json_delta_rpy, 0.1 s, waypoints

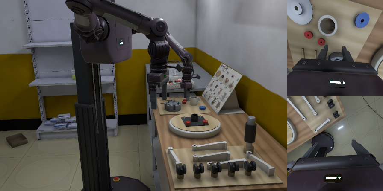R 442 -320 338, 0 0 -100, 0 -100 0, 110. L 339 537 76, 0 0 -100, 53 -85 0, 47. Base. Camera 798 -1302 693, -38 88 -30, 92 39 -3

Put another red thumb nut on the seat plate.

{"right": {"position": {"x": 0.2, "y": 0.4, "z": 0.1}}, "left": {"position": {"x": -25.5, "y": 47.0, "z": -16.0}, "rotation": {"roll": 0.1, "pitch": -0.1, "yaw": 9.5}}, "base": {"forward": -0.4, "left": 0.3, "turn_left": 0.0}}
